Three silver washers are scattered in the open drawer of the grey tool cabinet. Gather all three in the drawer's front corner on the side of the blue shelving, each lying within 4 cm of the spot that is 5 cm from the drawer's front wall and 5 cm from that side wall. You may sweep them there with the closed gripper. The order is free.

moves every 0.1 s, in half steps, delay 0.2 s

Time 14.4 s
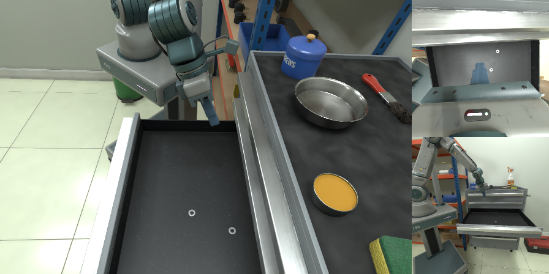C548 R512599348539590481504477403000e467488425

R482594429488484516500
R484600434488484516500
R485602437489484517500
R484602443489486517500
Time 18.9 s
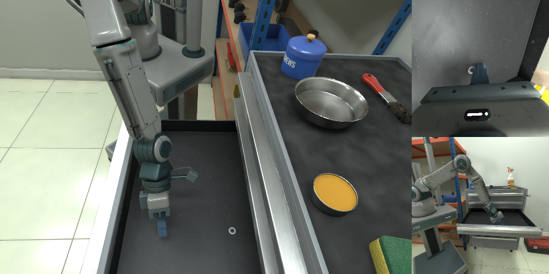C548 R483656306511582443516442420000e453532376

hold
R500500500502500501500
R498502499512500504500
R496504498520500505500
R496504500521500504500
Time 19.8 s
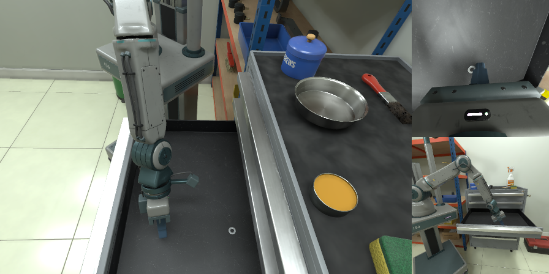C548 R483656306509590457517456412000e469531380

R492504538510500503500
R489504555
R485504566502500501500
R482502576
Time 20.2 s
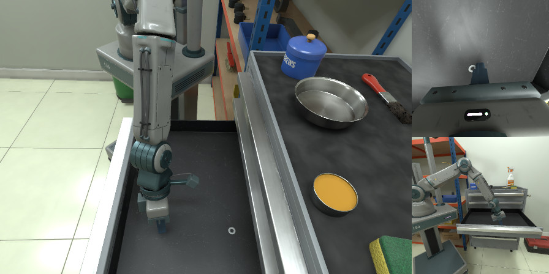C548 R482657311507594467518467407000e479531383

R483502579
R483502583
R482502585
R482502585
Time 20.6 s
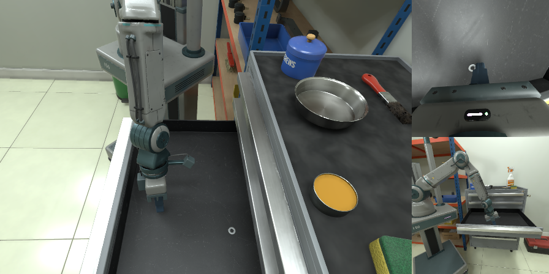C548 R479657326506594468518467407000e469523384

R483502583
R483502583
R481502582
R484502581504502500500
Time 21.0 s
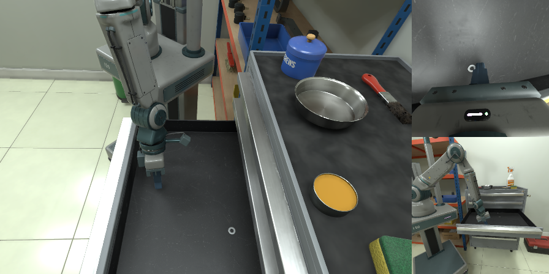C548 R475656344506594467518467407000e454518385

R484502581508502502500
R483502579516500504500
R484504577524500505500
R485504571530500506500
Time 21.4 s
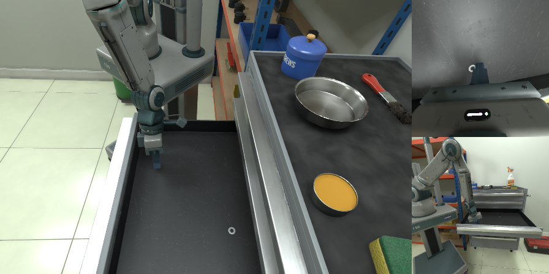C548 R472656361506595470518469406000e447516386

R489504564530500506500
R490504551526500506500
R491502540520500505500
R495502529513500502500
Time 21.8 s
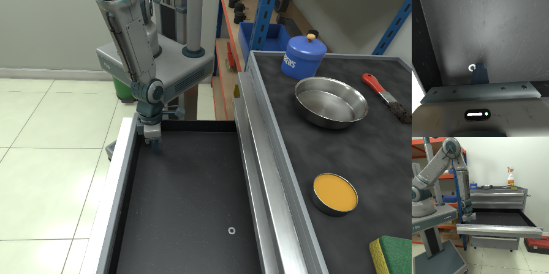C548 R469657377502599489519489402000e456512390

R495502520506500501500
R496502512504500502500
hold
hold
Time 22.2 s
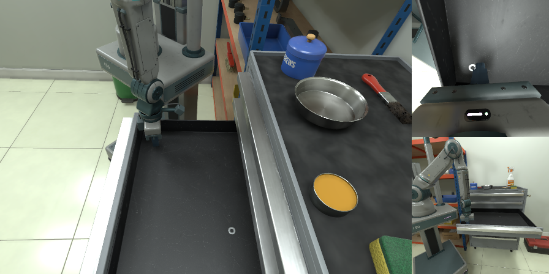C548 R468657384500600499519499402000e463511392

R499500497
R497490492
R492480485
R476478477
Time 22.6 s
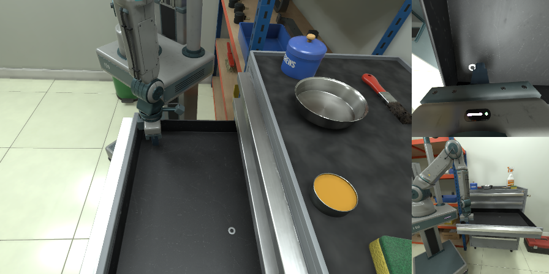C548 R468657384500600500519500402000e465511392

R461484470
R462492472
R471498481
R479500492
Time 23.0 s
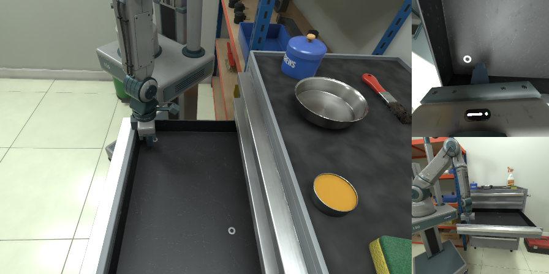C548 R463653380500600500519500402000e466508395

R484500496
R487500498
R487500498
hold
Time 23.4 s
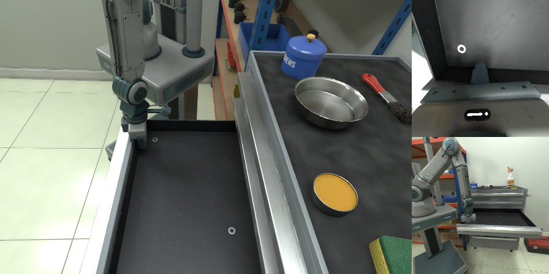C548 R458653377500600500519500402000e463508394

hold
hold
hold
R494500499
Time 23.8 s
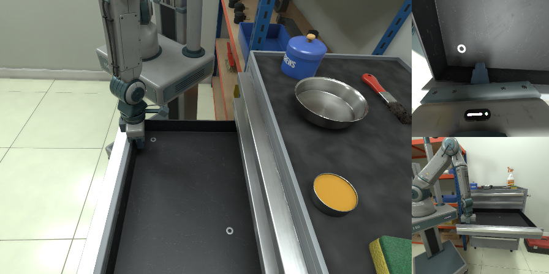C548 R457653377500600500519500402000e462508394

R487500498
R485500499
R485500499
R485500499
R485500499
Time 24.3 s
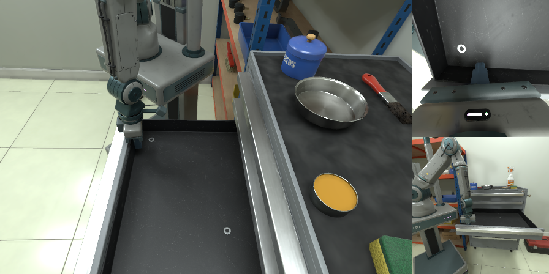C548 R455653377500600500519500402000e461508394

R500500500
hold
hold
hold
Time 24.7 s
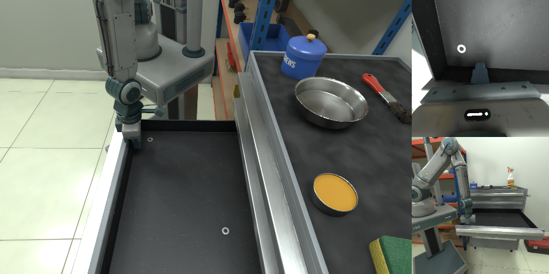C548 R454653377500600500519500402000e459508394

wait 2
R504500500
R509500500
R509500500
hold
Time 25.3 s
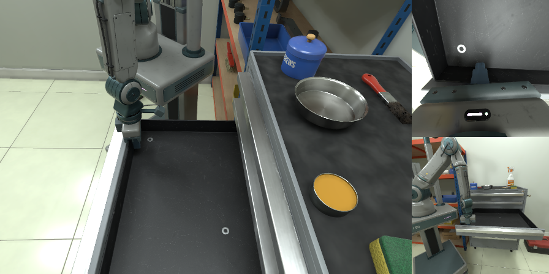C548 R454653377500600500519500402000e460508394

hold
hold
R512496490492496498500
R525494477487492496500
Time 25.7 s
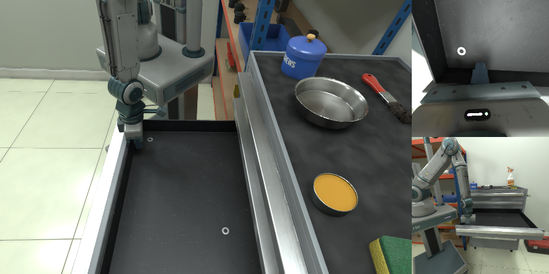C548 R455653377500600500519500402000e461508394

R542490461480490495500
R558490446477488493500
R569490438475486492500
R571490433473484491500
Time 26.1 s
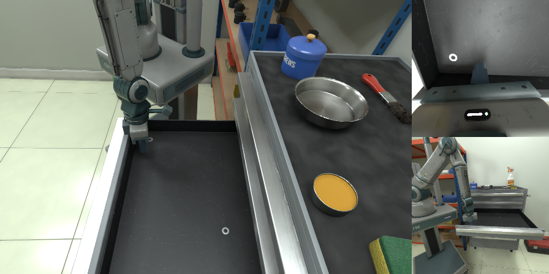C548 R462652371503599489524488404000e456507394

R575492430473482491500
R576494428474480489500
R575496430477478488500
R575496430477478488500
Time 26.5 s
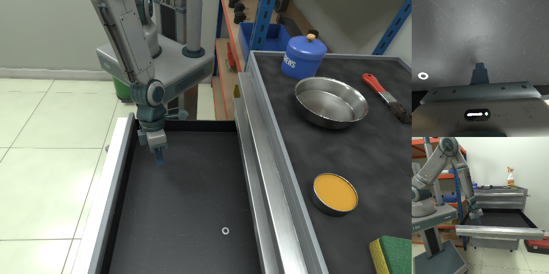C548 R477650356511595471535469412000e450510391

R574498432479478488500
R574500432481478488500
R572500431483480489500
R575502430485478490500
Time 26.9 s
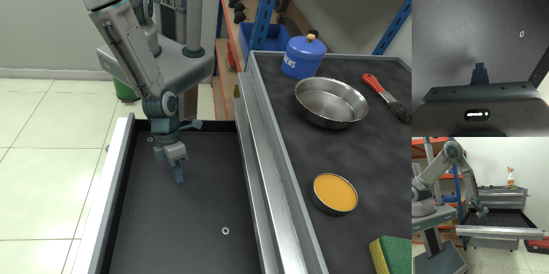C548 R493649341524588459545453424000e446517384

R574504432487478489500
R574506432489480490500
R572508431490482493500
R573510434494482495500
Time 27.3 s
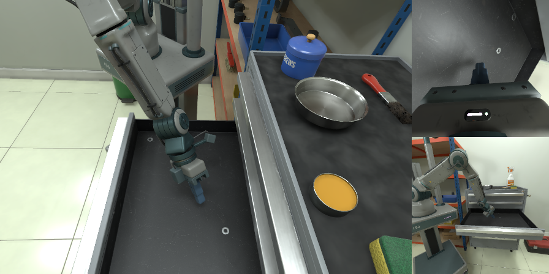C548 R509650325537581455552442437000e446527378

R566514439497484496500
R558516446499488497500
R542516461498490499500
R526514475
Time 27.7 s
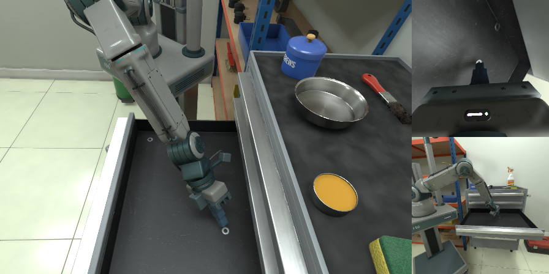C548 R524652311545578457557438446000e453538373

R512512488500498500500
R504514497
hold
hold
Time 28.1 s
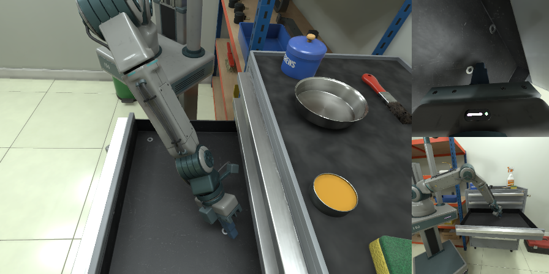C548 R529656306547578459559437448000e459544372

R496500500
R494498499
hold
R498502499
